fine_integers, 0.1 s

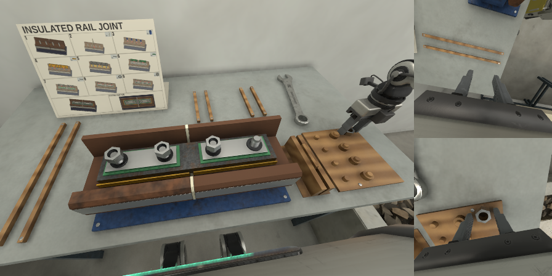R 397 -547 26, 0 0 -100, 5 -100 0, 46. L 301 440 231, -1 0 -100, -100 0 1, 44. Base. Head -8 53. Camera 114 -11 442, 60 -8 -79, -14 -99 0
39660,-54669,2579,31392,785,18,4634,30140,43992,23077,22160,-22196,-49,4421,0,0,0,-1399,9185

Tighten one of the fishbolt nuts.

39723,-54687,2444,31389,750,57,4634,30150,44002,23109,22162,-22194,-43,4421,-4,3,1,-1405,9187
